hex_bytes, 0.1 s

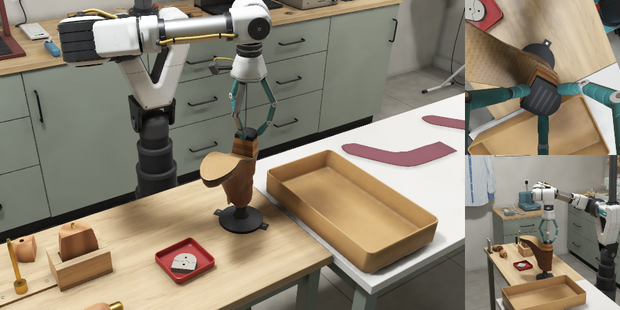R 46 603 1126, 1 100 0, 43 0 90, 41, tips 0 -25 198, 24 15 198, -24 15 198. Camera 862, 1 51 86, 100 -1 0

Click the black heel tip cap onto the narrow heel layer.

7FA7FF821800800800DA0800800800800800800800800800
